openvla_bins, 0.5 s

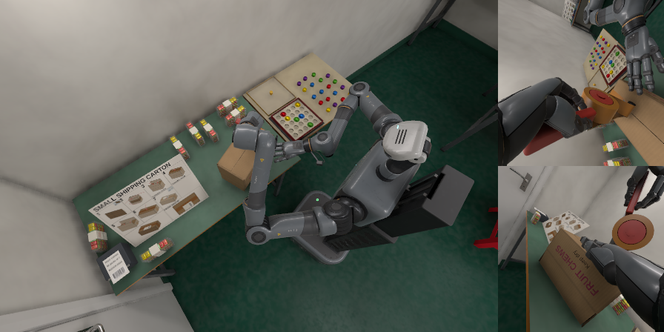R 152 -37 1123, -43 37 82, -90 -16 -40, 28, tips 59 103 74, 33 143 97, 6 153 101, -22 142 100. L -6 -149 913, -37 2 93, -63 73 -26, 17, tips 20 -28 124, 25 -63 124, 6 -59 121, -13 -51 115. Base. Camera 1968, -2 -40 -92

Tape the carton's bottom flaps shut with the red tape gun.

128 112 135 128 127 118 75 128 128 128 128 128 128 128 128 128 128 128 128 93 180 106 129 129 128 3 128 128 128 128 128 128 128 128 128 128 128 128 128 128 128
